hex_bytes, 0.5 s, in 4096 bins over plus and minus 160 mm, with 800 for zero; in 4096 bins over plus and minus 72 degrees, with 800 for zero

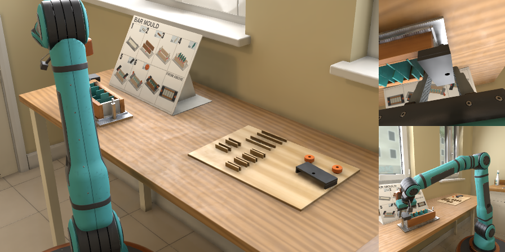R -417 683 1868, 43 85 29, -56 0 83, 45. Camera 1561, -1 43 90, 100 3 0

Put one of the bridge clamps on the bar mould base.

83D7FE84B8017F4800ADC
